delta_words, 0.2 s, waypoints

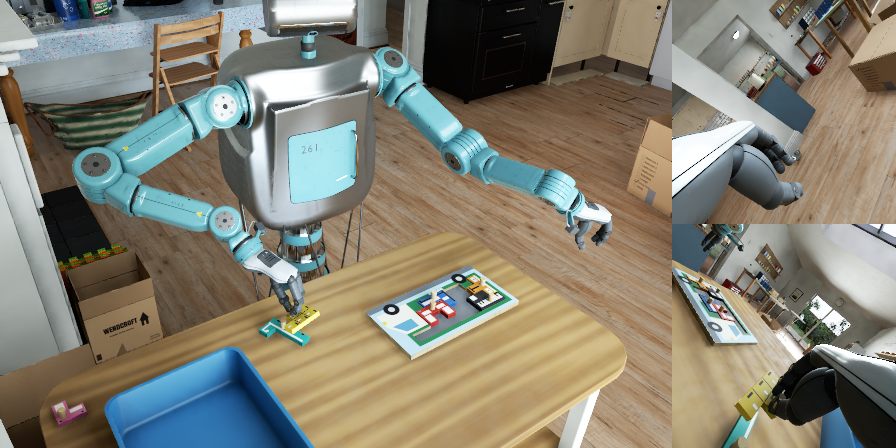R -91 818 950, 25 95 -18, 77 -30 -56, 5, tips 15 36 125, 21 55 125, 4 56 125. L 616 811 1180, 15 97 17, -96 19 -22, 25, tips 15 -27 124, 22 -67 125, 4 -67 126. Base. Camera 1706, 0 54 84, 100 0 0

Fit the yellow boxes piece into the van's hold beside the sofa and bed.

R right 53 up 1 away 12 cw 2 close 5t500504499i499498499m500498499 L right 0 open 1t500500500i500501500m500501500
